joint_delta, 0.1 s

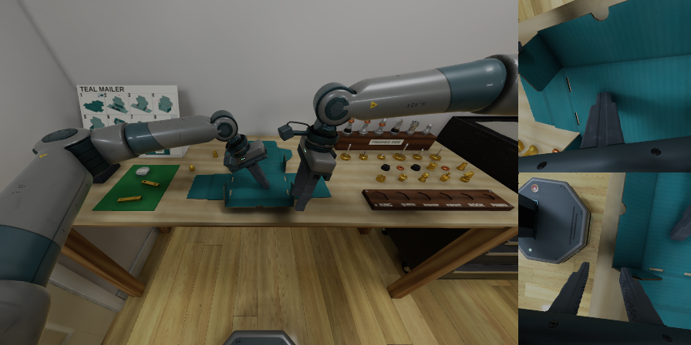R joints 117 37 -106 122 -65 73 -10, 461 -110 81, -8 14 -99, 100 1 -8, 49. L joints 89 28 -87 103 97 -65 74, 585 -25 16, 1 -47 -88, 0 88 -47, 0. Torso joints 578. Base. Head 0 40. Camera 137 0 452, 76 0 -65, 0 -100 0

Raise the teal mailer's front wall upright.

R486481501397552543418501 L495497495497498500498500 T499 B500500500 E500500
